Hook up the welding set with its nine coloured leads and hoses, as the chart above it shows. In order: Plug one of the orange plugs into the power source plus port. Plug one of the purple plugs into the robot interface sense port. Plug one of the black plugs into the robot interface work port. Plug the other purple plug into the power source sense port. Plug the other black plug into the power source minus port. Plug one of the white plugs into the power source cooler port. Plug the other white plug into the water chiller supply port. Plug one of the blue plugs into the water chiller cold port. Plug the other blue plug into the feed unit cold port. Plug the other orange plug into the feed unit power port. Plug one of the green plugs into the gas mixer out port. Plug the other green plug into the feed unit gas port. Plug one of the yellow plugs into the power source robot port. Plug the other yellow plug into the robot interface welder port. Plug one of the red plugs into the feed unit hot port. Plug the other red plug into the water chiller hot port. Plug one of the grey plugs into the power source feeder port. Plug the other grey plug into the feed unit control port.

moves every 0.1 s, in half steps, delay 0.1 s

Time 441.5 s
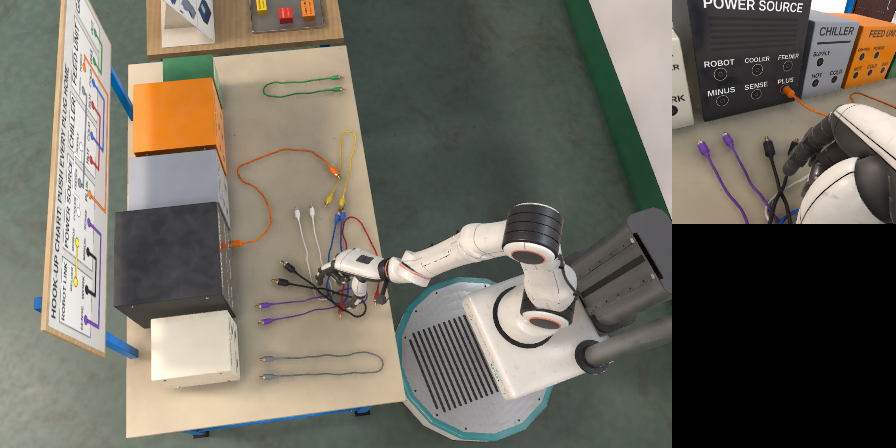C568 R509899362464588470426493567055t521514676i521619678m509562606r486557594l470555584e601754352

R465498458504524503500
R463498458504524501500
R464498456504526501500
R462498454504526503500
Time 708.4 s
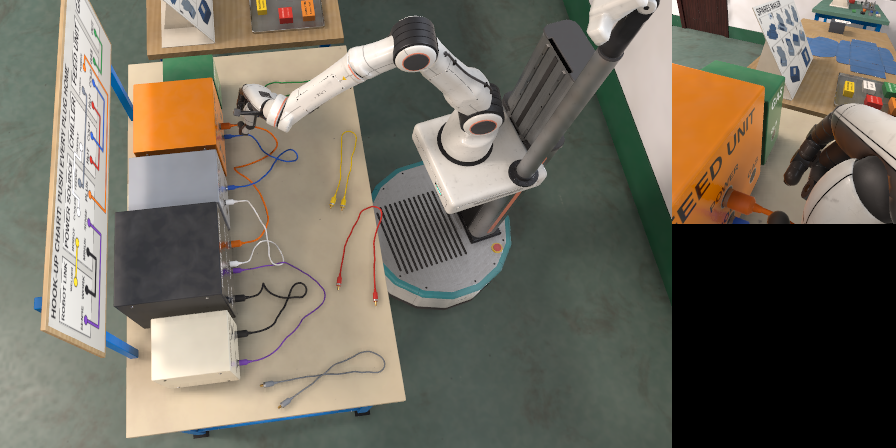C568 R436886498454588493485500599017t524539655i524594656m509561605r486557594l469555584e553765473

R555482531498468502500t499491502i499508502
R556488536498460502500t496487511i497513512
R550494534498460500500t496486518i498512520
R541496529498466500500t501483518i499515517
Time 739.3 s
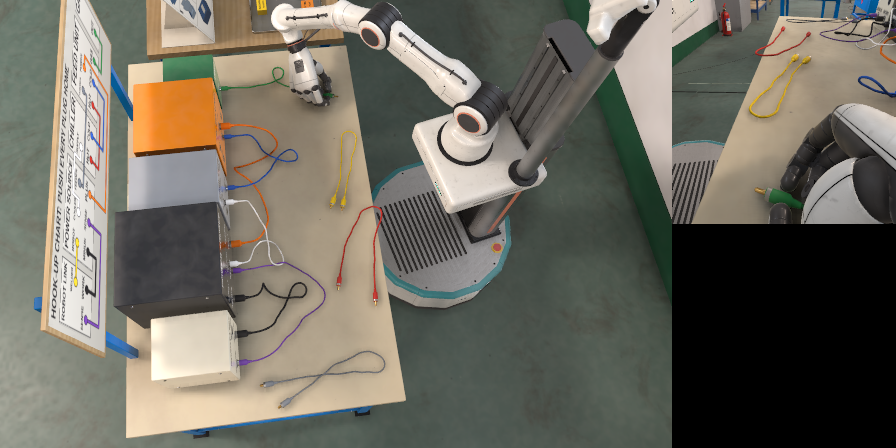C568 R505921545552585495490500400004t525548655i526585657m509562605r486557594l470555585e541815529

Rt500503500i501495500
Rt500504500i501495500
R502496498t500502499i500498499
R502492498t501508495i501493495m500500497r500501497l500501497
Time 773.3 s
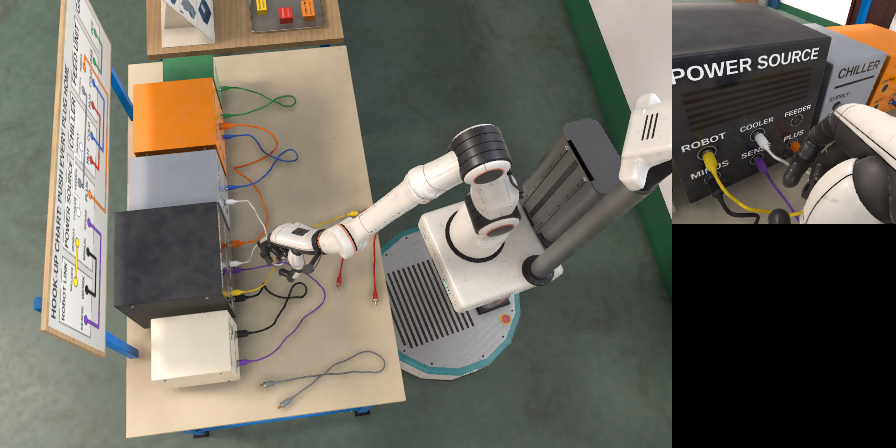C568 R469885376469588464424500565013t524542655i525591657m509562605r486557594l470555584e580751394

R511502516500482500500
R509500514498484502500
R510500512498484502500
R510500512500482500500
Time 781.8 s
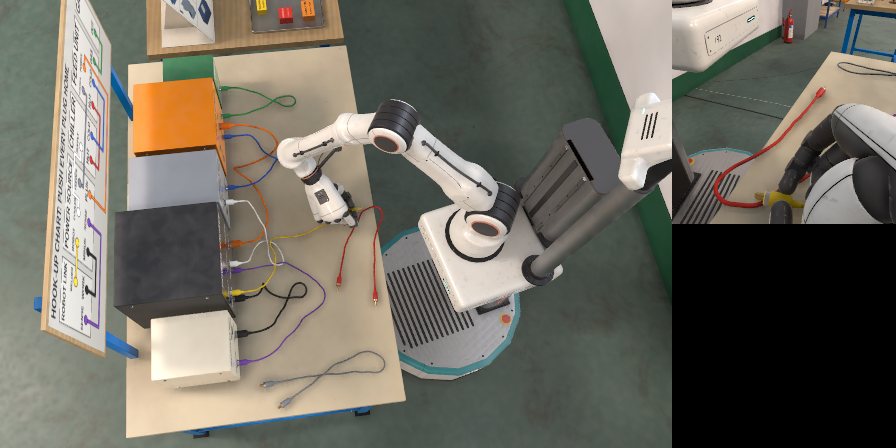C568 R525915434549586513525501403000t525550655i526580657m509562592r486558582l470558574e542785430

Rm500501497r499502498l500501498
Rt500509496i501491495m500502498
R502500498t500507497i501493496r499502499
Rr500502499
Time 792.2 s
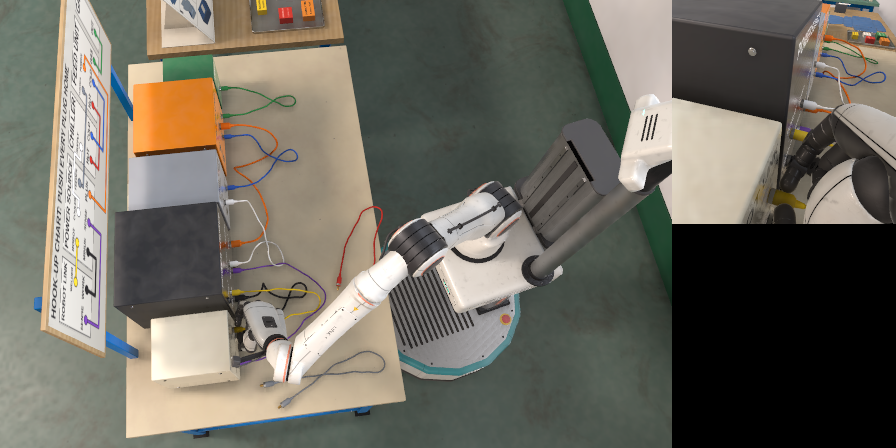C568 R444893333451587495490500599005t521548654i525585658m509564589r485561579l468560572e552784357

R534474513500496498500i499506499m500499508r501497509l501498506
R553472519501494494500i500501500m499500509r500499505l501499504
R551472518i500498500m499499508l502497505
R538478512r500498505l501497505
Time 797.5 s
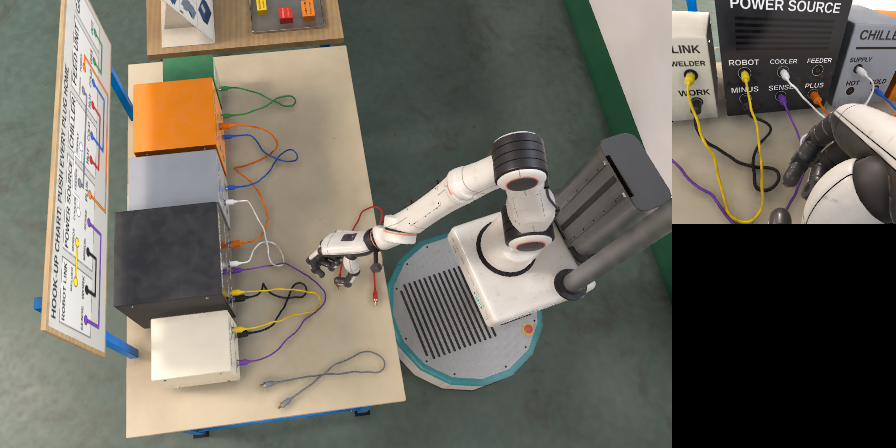C568 R506897372480588457409500541013t524543654i525592657m509562605r486557594l470556585e599752391

R521530547500468500500
R525540550498464500500
R523548539498470500500
R518550520500484500500
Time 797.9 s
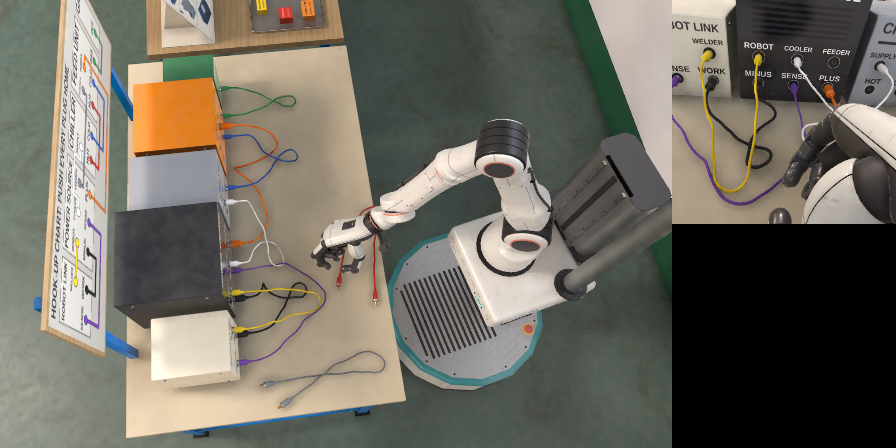C568 R512904383492588454401500517013t524543654i525592657m509562605r486557594l470556585e591756401

R509534506500494500500
R504512501
hold
hold
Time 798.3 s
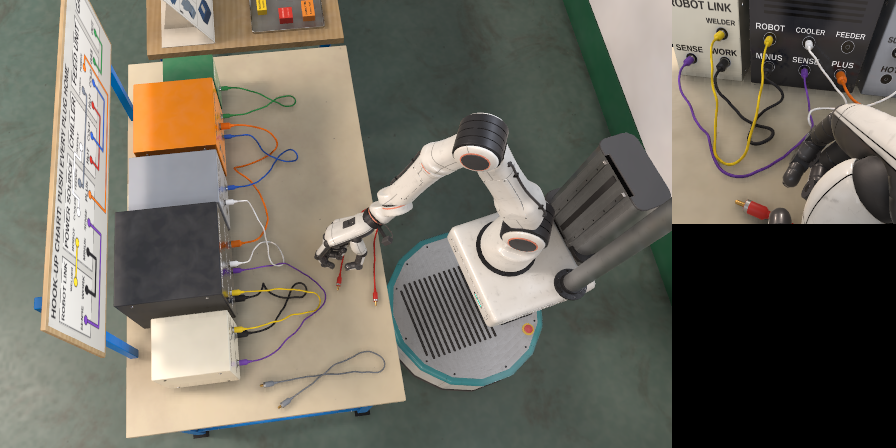C568 R514912385496588453400500509013t524543654i525592657m509562605r486557594l470556585e584761407

hold
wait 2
R500500498
hold
hold
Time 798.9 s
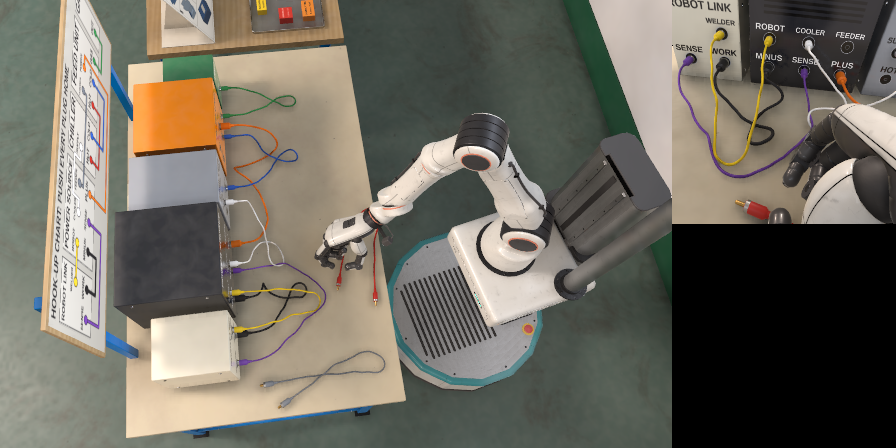C568 R514911385496588453400500509013t524543654i525592657m509562605r486557594l470556585e584761406

hold
R500520482502502500500
R500542467
R500544469500502500500
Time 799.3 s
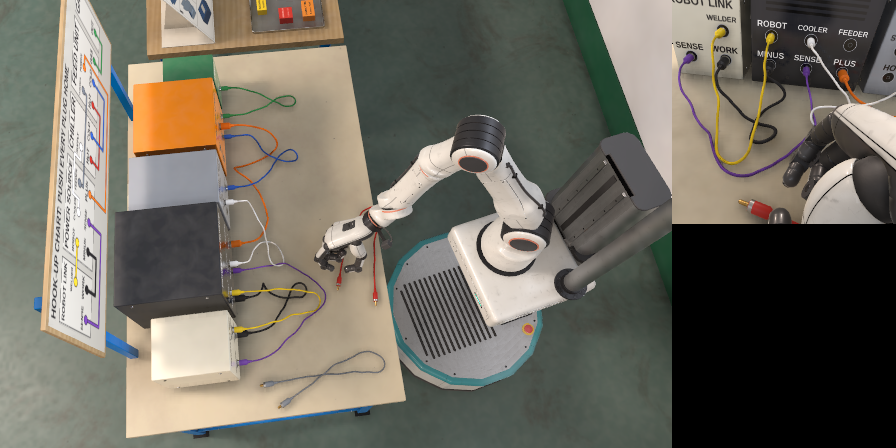C568 R514915383496588453400500510013t524543654i525592657m509562605r486557594l470556585e582761406

R501530484
R502514492
R502504498
hold
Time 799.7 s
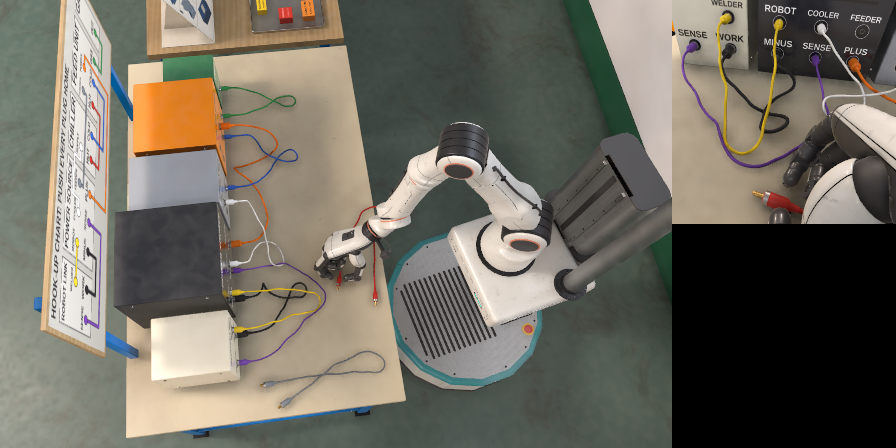C568 R514920379495588453401500510013t524543654i525592657m509562605r486557594l470556585e576766404

hold
hold
R502502498
R502508498
R502510498
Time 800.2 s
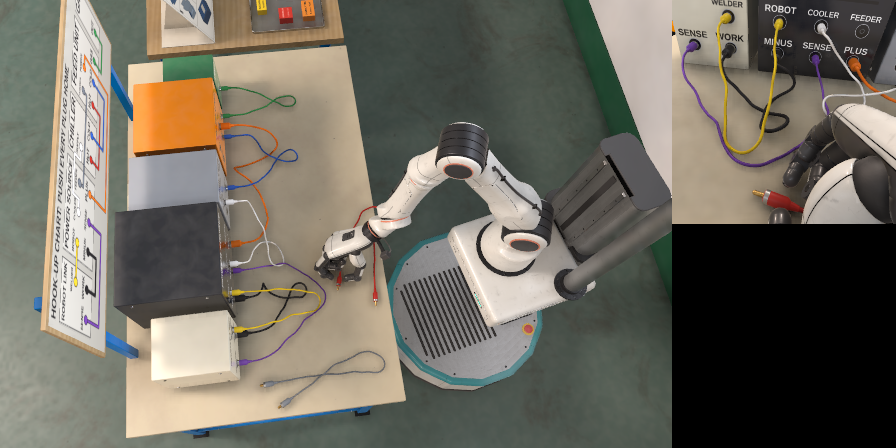C568 R514921379495588453401500510013t524543654i525592657m509562605r486557594l470556585e575767404

R502508500
R502506500
R502498500
Rt500500501
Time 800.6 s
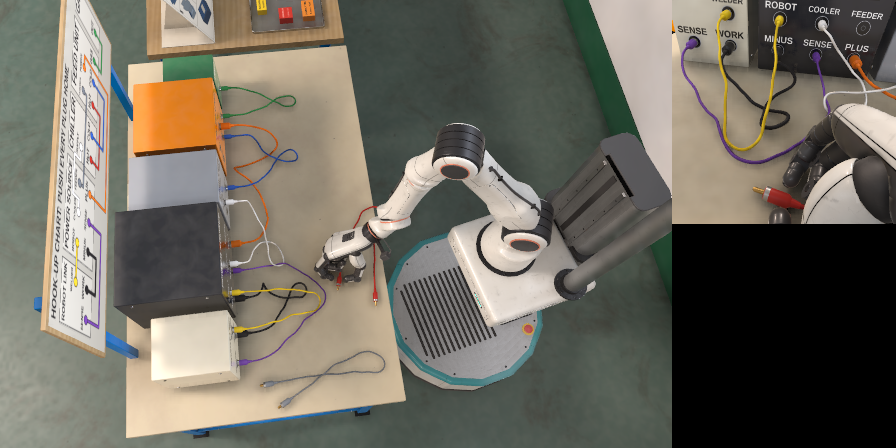C568 R514922379495588453401500510013t524543654i525591656m509562605r486557594l470556585e574768405

Ri500499500
hold
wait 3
R500498500494498501500t500505500i500495500
R500496500487496502500
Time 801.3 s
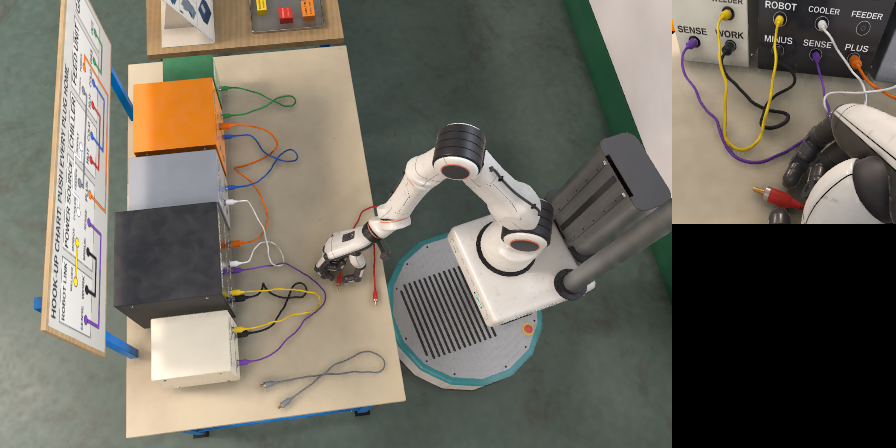C568 R514922379495588453401500510012t524543655i525591656m509562605r486557594l470556585e574768405

R502496502i500495500
R502496500496498501500t500502500i500495500
Rt500502500
Rt500502500i500497500
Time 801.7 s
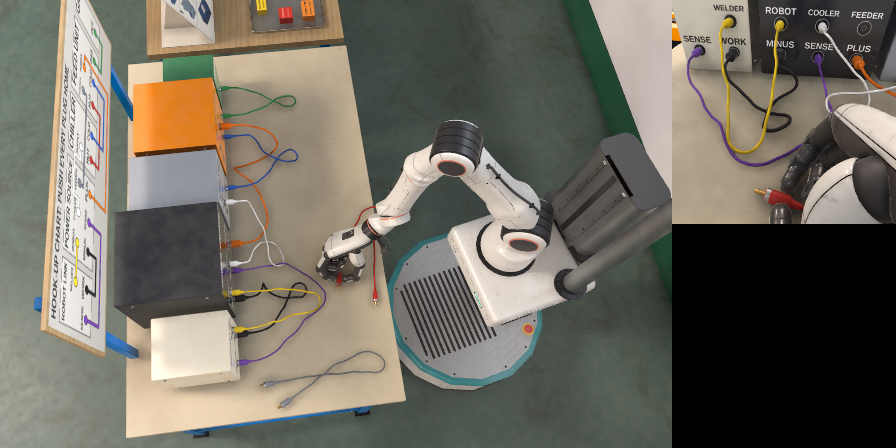C568 R514921379495585448400500508004t524548655i525585657m509562605r486557594l470556585e573769407

Rt500500499i500498499
Rt501504497i501494497m500500498r500500497l500500498
Rt500504500i501495500m500500501r499500500l500499500
Rm500500501r500500501l500500501
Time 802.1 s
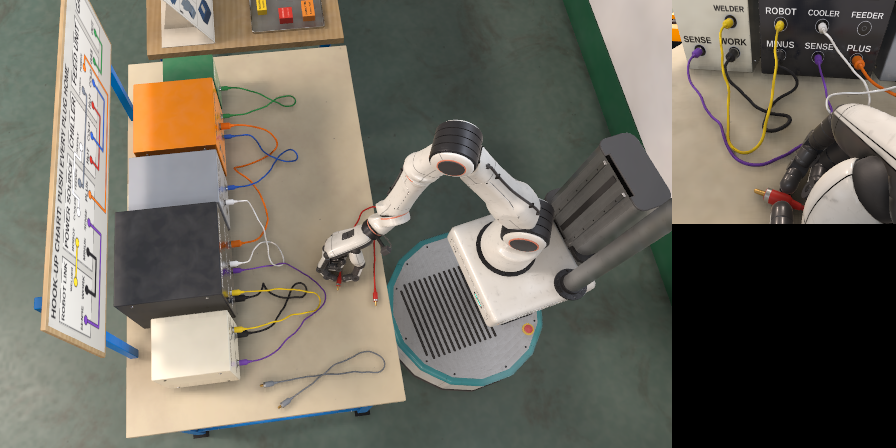C568 R514921379495585448400500508000t525550653i526581656m509562604r486557592l470556584e573769408

Rt500502500i500498500m500500501r500500501l500500501
Rt501507496i501493495m500500496r500501497l500501497
Rt502513492i503487491r500500496l501500496
R502496500t502515492m500500495r500500496l501501496
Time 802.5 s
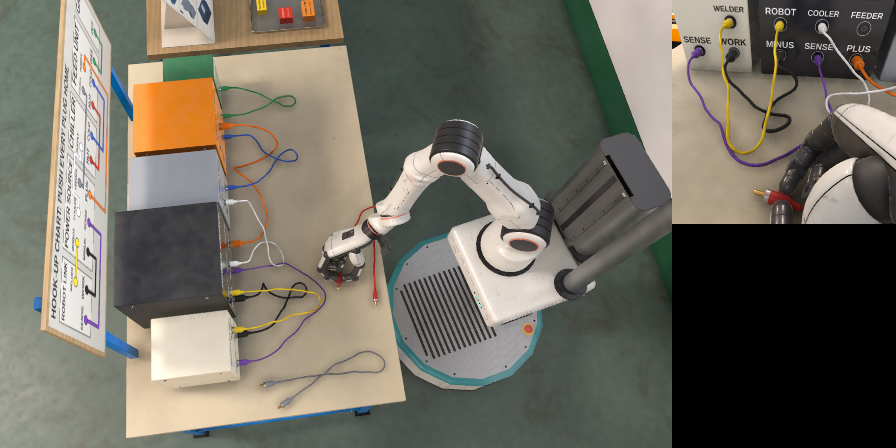C568 R514921379495585448400500508000t525551654i526580656m509562603r486557592l470556583e573769408

R502490500t502517492i503485492m500500495r500500496l501501496
R500482500t501515493i501487493r500500496
R500474500t501510496i500491496m500500496r500501496l501501497
R500466500t500507497i499493497m500500496r500501496l500501497
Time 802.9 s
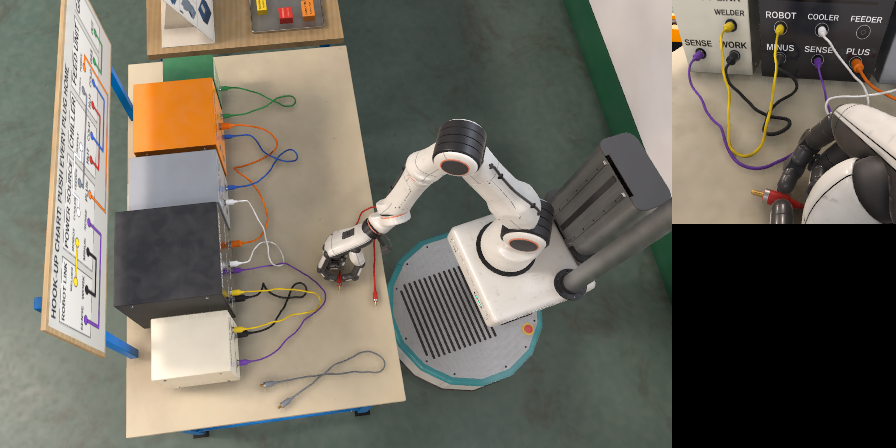C568 R514919379495585448400500508000t525551654i527580657m509562597r486557587l470557578e574768407

R502460500t501508496i501492496m500500496r500501496l500501497
R502468498t501510496i501490495m500500496r499501496l500501497
R502484500t502511495i502489494m500501496r499501497l500501497
Rt502512494i502488493r499501497
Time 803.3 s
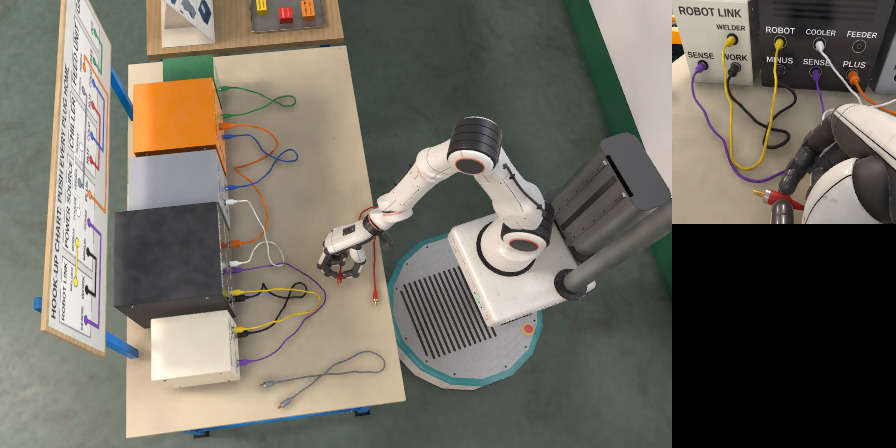C568 R514912379495585448400499509000t524551655i526580657m509562592r486558582l470558574e581762405

Rt502513493m500502498r500502498l500501498
hold
R495488503500508500500t502509496i502492496m500502498r500502498l500501498
R485470511502520498500t501507496i501493496r499502499l500500499
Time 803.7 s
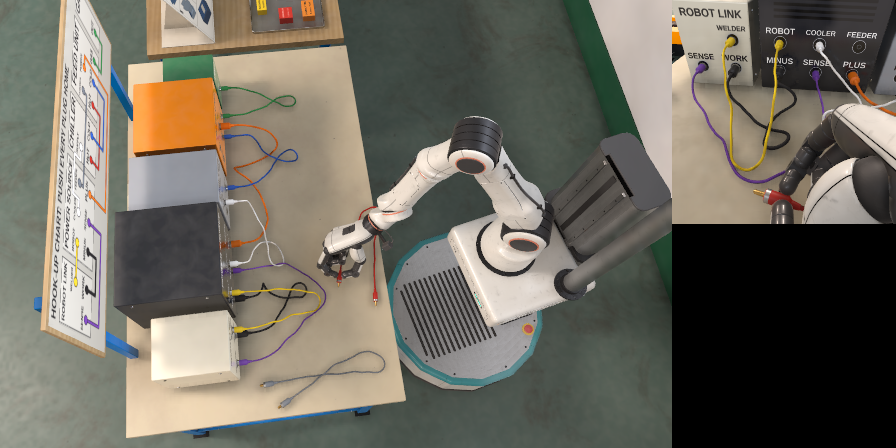C568 R514912379495585448400500508000t524551655i526580657m509564589r486560580l469559572e581762405

R470448529502534498500t502508496i502492496m500500499
R450432547502548500500t502510495i502491495l501500501
R433426560504554501500t502512494i502489494m500499501
R428432567504552499500t502513494i502488493
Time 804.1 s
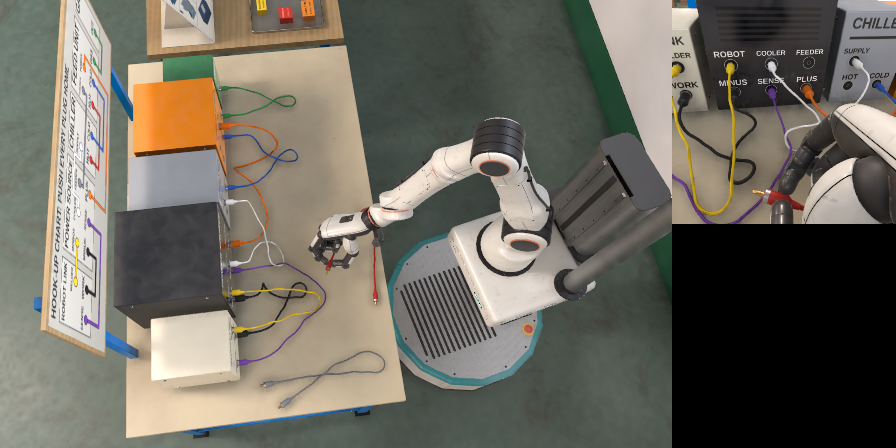C568 R505900387481586452407500537000t525551654i527580657m509564588r485561579l469560572e591756401

R432442564504548499500t502516492i502485491
R444456554504538499500
R454466548504532499500
R460472545504528499500
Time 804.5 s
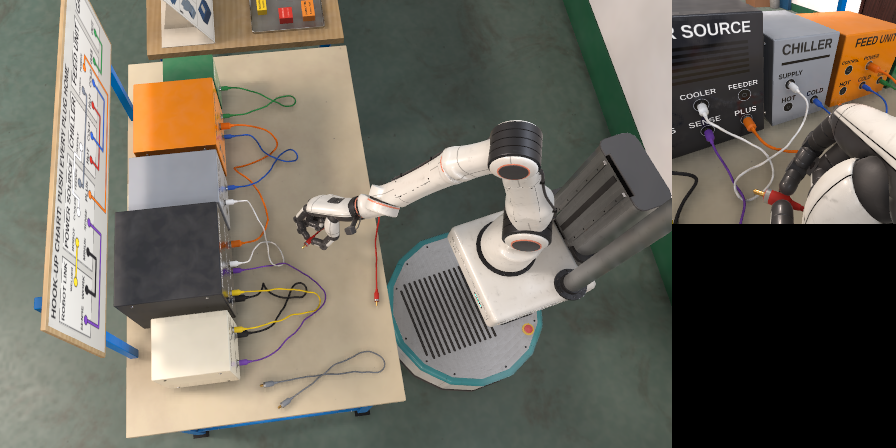C568 R491889400468586461424501564000t524551655i526580657m509564589r485561579l469560572e598752397

R466476540502524500500
R469480535502522500500
R471484535504522499500
R471486535504522499500
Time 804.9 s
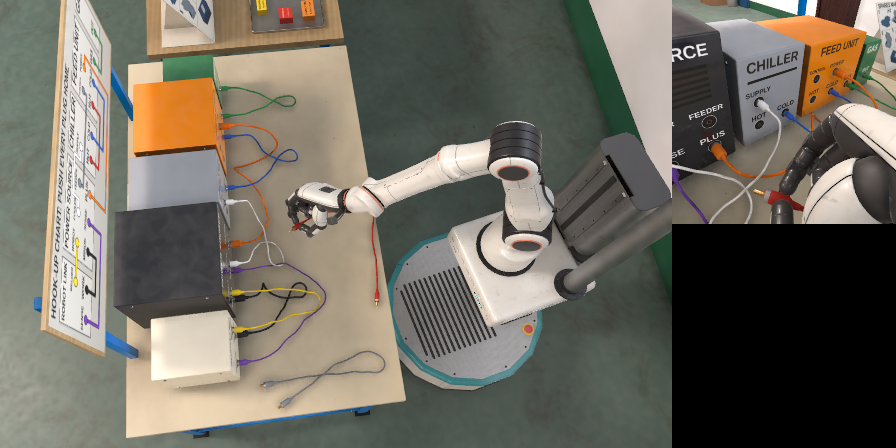C568 R483884409462587468436501577000t524551655i526580657m509564589r485561579l469560572e598752396

R470488537502522498500
R469490541502522498500
R466490546502524498500
R463488552502526498500
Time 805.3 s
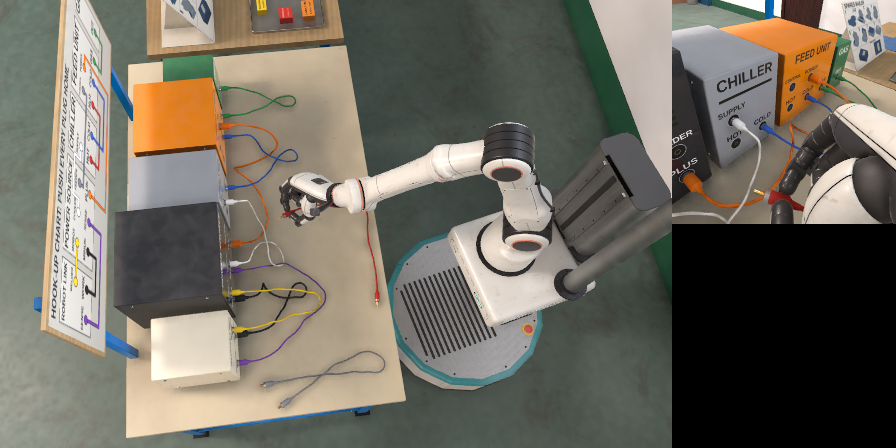C568 R476882417458587474449501586000t524551655i526580657m509564589r485561579l469560572e595753396

R455492560502530498500
R444494579504536499500
R437504593503538496500
R435514601503534496500
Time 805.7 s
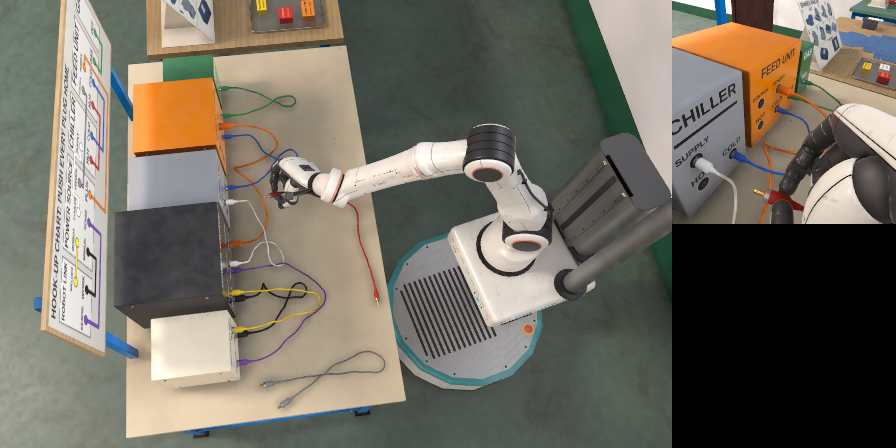C568 R465880433454588485471501596000t524551655i526580657m509564589r485561579l469560572e587758398

R439528604502526498500
R444540605
R453552603
R458564598504502503500
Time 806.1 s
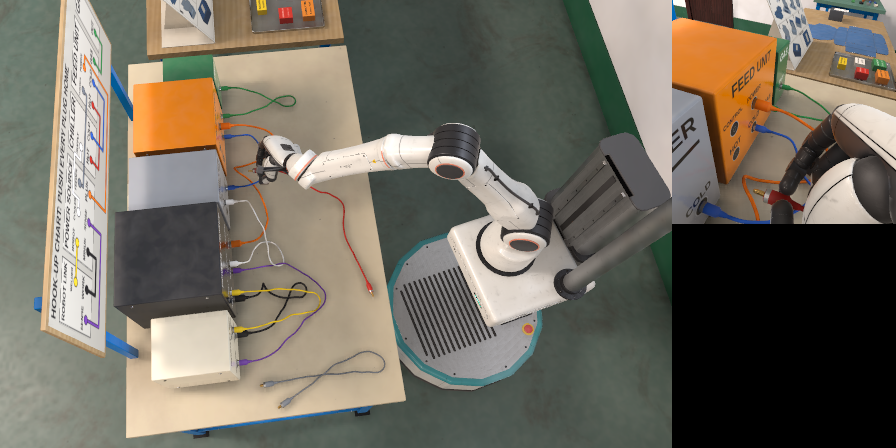C568 R452888456455589492485502599000t524551655i526580657m509564589r485561579l469560572e572770406

R462574588
R465578575
R465570554
R465554532
